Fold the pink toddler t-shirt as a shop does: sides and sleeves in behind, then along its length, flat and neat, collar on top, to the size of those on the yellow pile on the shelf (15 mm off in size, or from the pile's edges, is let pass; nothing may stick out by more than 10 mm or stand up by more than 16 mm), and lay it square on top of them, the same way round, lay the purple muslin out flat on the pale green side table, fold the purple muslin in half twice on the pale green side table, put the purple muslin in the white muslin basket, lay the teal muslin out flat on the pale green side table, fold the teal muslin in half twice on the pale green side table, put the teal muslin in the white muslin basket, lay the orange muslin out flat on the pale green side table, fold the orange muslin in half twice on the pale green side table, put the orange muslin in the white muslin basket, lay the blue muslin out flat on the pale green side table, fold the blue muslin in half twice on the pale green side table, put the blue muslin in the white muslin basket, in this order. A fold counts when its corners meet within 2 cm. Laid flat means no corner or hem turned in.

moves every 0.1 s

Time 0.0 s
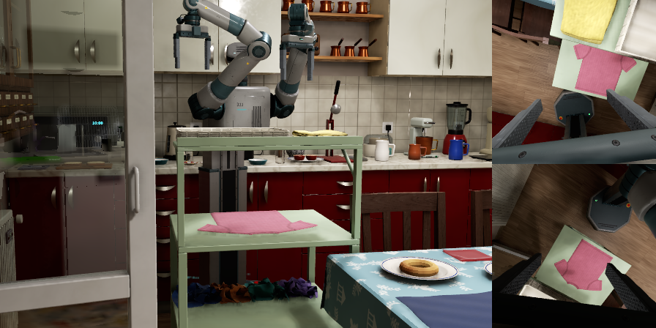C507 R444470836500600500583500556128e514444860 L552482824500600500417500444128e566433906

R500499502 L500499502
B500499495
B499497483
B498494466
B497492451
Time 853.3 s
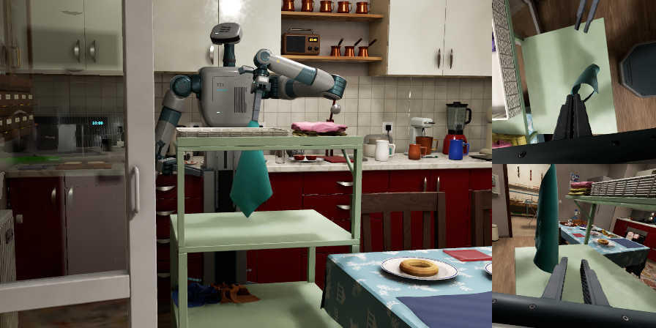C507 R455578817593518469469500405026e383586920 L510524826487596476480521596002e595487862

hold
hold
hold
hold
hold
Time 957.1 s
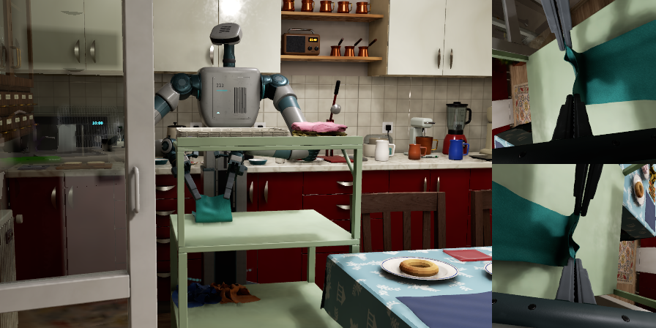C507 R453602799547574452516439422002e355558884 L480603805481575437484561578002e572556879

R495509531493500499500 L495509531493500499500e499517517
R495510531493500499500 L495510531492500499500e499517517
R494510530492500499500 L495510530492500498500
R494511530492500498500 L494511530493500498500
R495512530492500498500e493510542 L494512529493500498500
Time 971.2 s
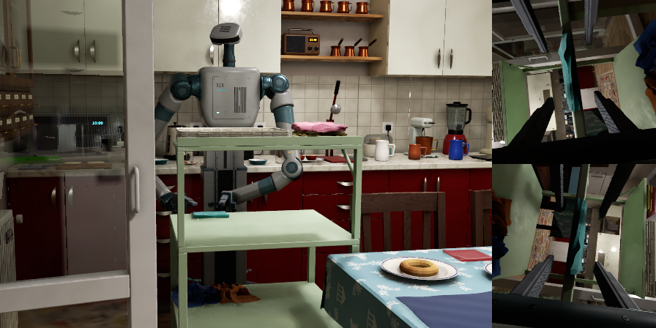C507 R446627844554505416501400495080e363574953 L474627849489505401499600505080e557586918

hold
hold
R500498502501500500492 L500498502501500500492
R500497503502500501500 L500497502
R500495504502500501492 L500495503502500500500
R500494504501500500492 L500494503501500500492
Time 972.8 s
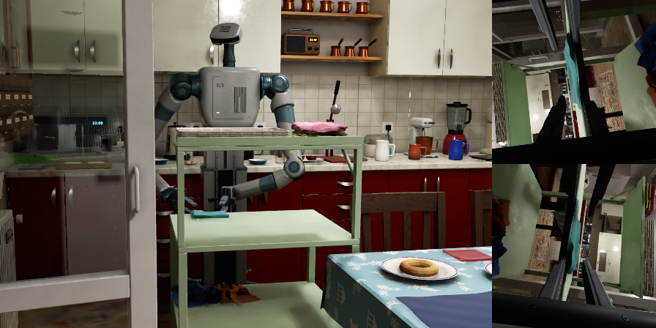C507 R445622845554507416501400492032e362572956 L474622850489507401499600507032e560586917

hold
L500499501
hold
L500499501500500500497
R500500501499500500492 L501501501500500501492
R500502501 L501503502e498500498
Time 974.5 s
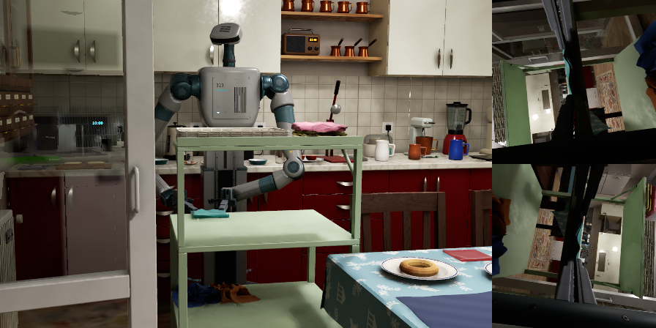C507 R445624845554507416502400493003e363573955 L474624850489507401499600507003e559585917

R500480501504500500500 L500480504504499501500
R502470493507500501500 L502470497507500502500
R505466485508500501500 L505465487508500502500e518490484
R508463477509500502500 L507463478509500502500e519486478
R509463474510500502500 L508463474510500502500e517485475
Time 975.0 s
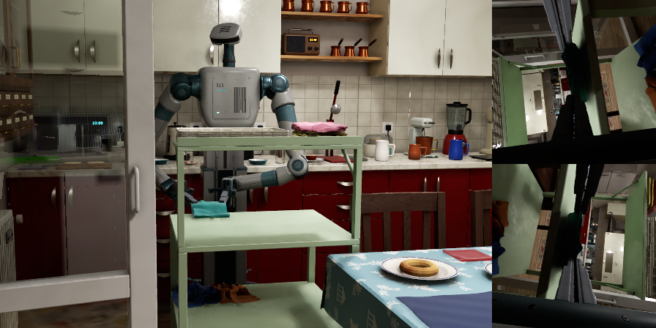C507 R446613841554515417503401484003e365572961 L474613847489515402496599516003e564583913

R508462474510500502500 L508463473510500502500e516484476
R507462474510500502500 L508463473510500503500e514484475
R507462475510500502500 L508462474510500503500e512483474
R507463474510500503500 L507462474510500503500e511482473
R508461473510500502500 L509461473509500502500
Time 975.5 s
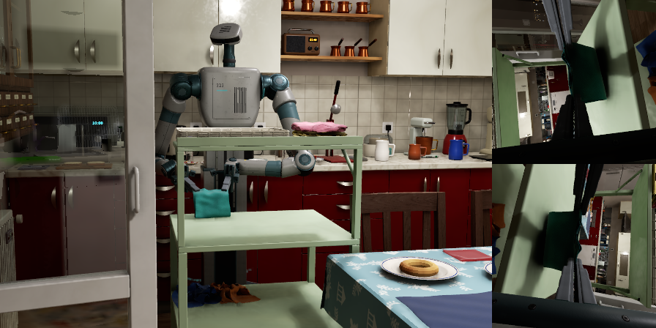C507 R450598830553528420506405471003e383582963 L478599836488529405493595530003e570576903

R509459472509500502500 L510459471508500502500
R510458472508501502500 L512457471507500501500
R511457471507500502500 L512456471507500501500e510474469
R512457471507500502500 L512456471507500501500e510472468
R512456471507500502500 L512456470507500502500e509470468
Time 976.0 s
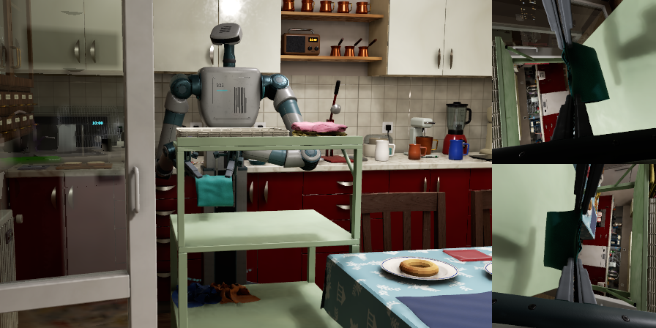C507 R454582818553538424508409460003e395590944 L482582824488539409492591541003e574567891

R512456471507500502500 L512456470507500502500
R512456471507500502500e518502420 L512456471507500502500
R512456471507500501500e517497417 L512456471507500502500
R511456471507500501500e517491416 L512456471507500501500
R511456471507500502500e516485416 L512456471507500501500
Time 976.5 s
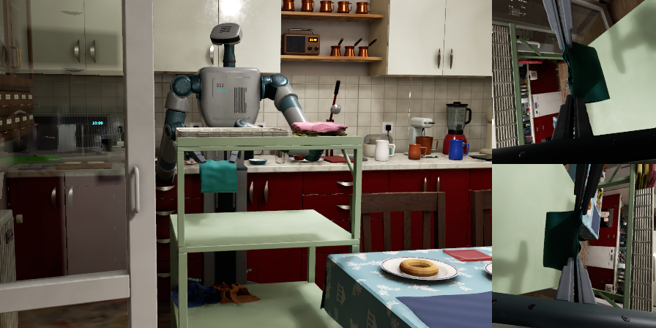C507 R458565805552546428510413451003e402591913 L487565811487548413489586550003e577555879

R511455472507500502500e516480418 L512455472507500501500
R512453479e516477425 L512453479
R512450487503500501500e516476433 L512449487503500501500
R512447493e510473438 L512447493
R512445496501500500500e496467439 L512445496
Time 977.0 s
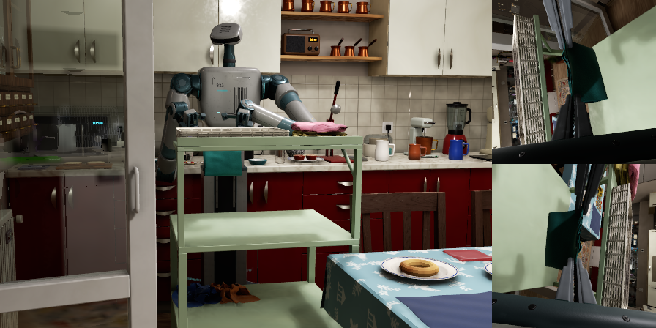C507 R463546797551552431511417445003e408583883 L491546802486554417488582555003e579541870

R512445497e482460438 L512446496
R512446496e474453438 L512446496
R511446496501499500500e473448440 L512447496
R511446496e474444442 L512446496
R512446497e476440446 L512446496501500500500
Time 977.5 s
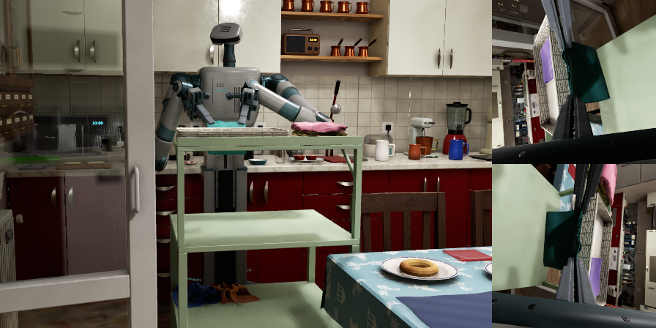C507 R468525794551553432511418445003e400564859 L496525800486554417488582555003e580527863

R512447497e477437450 L512446496
R512446496e479435455 L512446496
R512447495e481433460 L513447494
R516452487499500499500e484438467 L517452486498500500500
R520459477497500499500e493450474 L521459477497500500500
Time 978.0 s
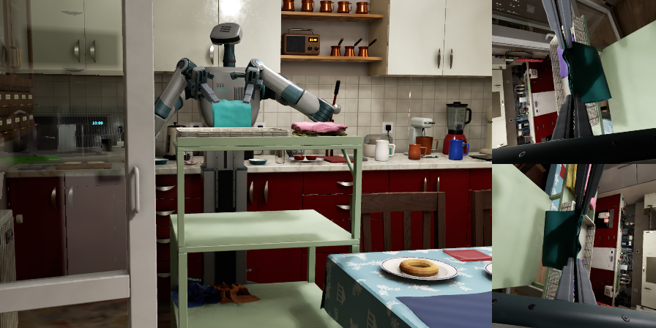C507 R473504792550553432511418444003e392538840 L501504797486555417488582556003e582513859

R524464469496499499500 L525464469495500499500
R526466465495499499500 L526466465495500499500
R526467465495499499500 L527467464494500499500
R526469464494500498500 L526469464494500500500
R525479459 L525479460495500500500
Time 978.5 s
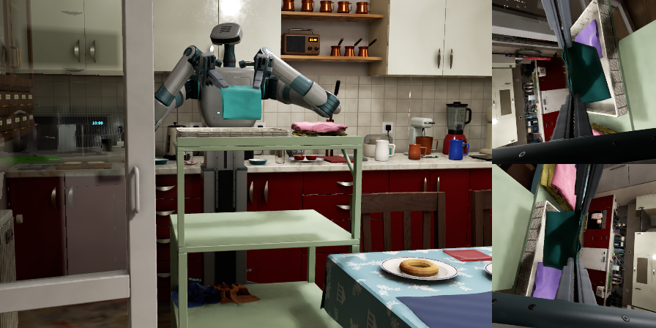C507 R482490778551549430511415449003e397524832 L511491783486550414490585551003e587505859

R524491453496500499500e524495493 L524491454496499500500
R523501448496500499500e524501496 L524502448497499499500
R523507445 L523507446497500499500
R523509445497500499500 L523509445497500499500
R522509448497500499500 L522508449497500500500
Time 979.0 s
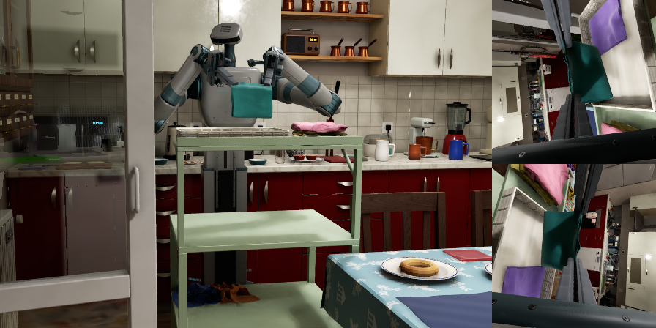C507 R492489757552546428510413452003e406522830 L520490762487546412490587548003e589505860

R516506464 L516506464
hold
R502500494 L503500495
hold
hold
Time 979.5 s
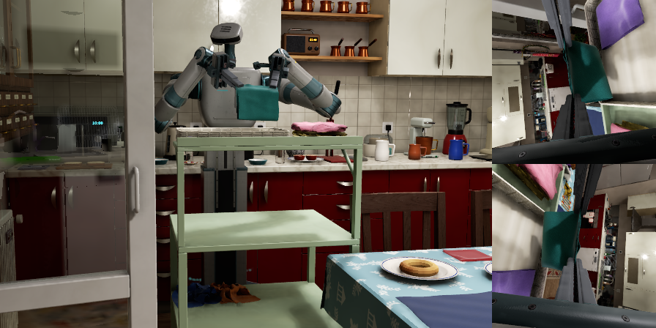C507 R496491748553544427509412454003e409521829 L524492753487545411490588546003e588505860

R500500501
hold
hold
hold
hold
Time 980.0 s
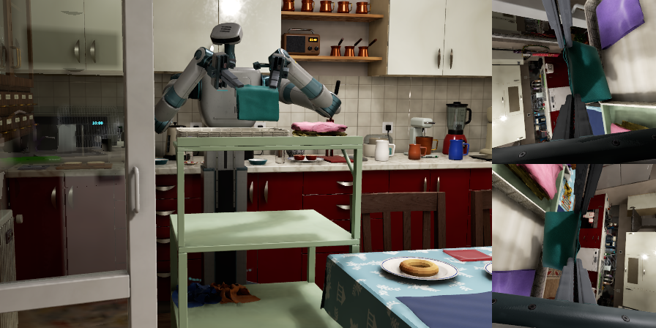C507 R496491747552544427509412454003e409522829 L525492753487545412490588546003e588506860

hold
hold
hold
R501505495 L501505495
R502511488500501501500 L502511489
